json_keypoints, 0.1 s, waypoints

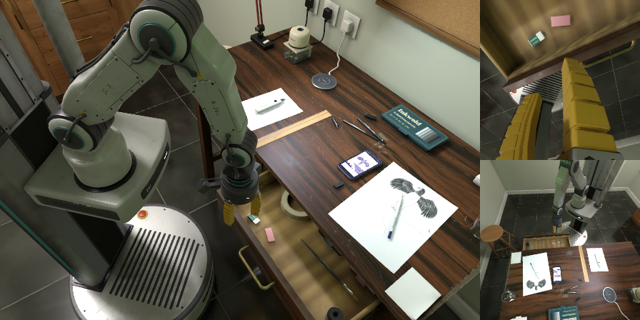R 407 3 157, 0 0 -100, 59 -81 0, 56. Camera 507 -424 891, -14 62 -77, 97 23 0
{"arm": {"points": [406.6, 3.5, 277.4, 384.4, 34.1, 157.4, 429.1, -27.4, 157.5]}}

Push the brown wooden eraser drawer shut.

{"arm": {"points": [410.1, -94.4, 263.5, 396.2, -59.6, 143.5, 423.9, -129.4, 143.6]}}
